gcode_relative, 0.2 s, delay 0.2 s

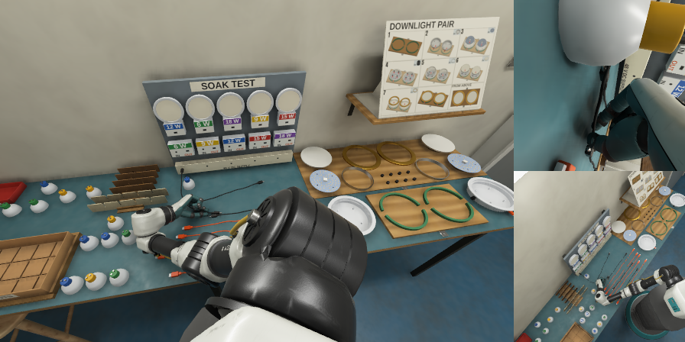R 373 -436 11, -76 -33 -56, 40 -92 1, 0, tips 15 39 124, 16 58 127, 6 43 75, -10 40 66, -22 39 60. Base. Head -69 46. Camera 20 -79 722, 24 -65 -72, -94 -35 0

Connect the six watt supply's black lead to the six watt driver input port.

G91 G1 X1.1 Y-8.3 Z0.8 A0.0 B0.0 C0.0 S0.2
M100 (thumb) 0.0 1.8 0.1
